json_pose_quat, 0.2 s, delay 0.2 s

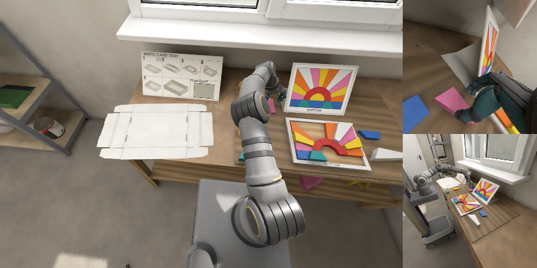R 618 -136 59, 0 0 -100, 16 -99 0, 46, tips 13 10 105, 18 69 106, 4 68 105. Base. Camera 7 166 691, 51 5 -86, 10 -100 0
{"arm": {"position": [0.618, -0.136, 0.059], "rotation": [0.001, 0.997, 0.079, 0.001], "gripper": 0.046, "thumb": [0.013, 0.010, 0.105], "index": [0.018, 0.069, 0.106], "middle": [0.004, 0.068, 0.105]}, "base": [0.000, 0.000, 0.000]}

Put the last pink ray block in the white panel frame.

{"arm": {"position": [0.617, -0.136, 0.038], "rotation": [0.001, 0.996, 0.084, 0.001], "gripper": 0.049, "thumb": [0.013, 0.008, 0.105], "middle": [0.004, 0.070, 0.105]}}
